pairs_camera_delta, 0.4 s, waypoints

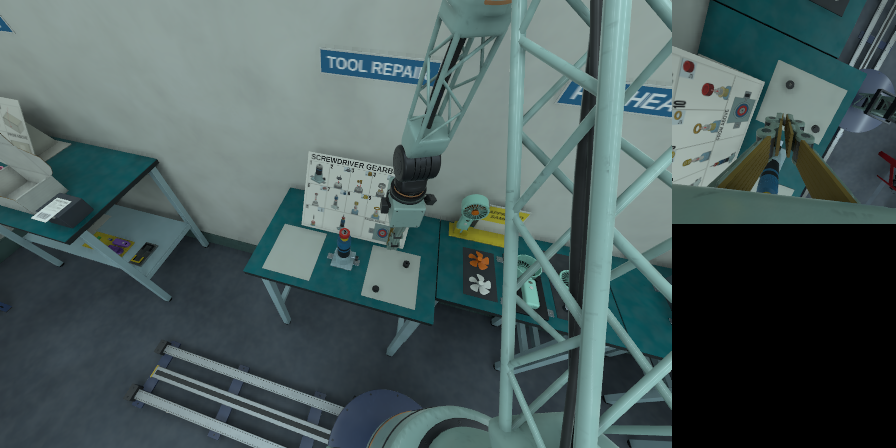R 187 63 867, 1 61 79, -2 79 -61, 5. Camera 864, 0 -61 -79

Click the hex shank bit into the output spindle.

position x=-109 y=-53 z=-49 rotation rx=+0.0 ry=-0.2 rz=+0.8 grip=-5
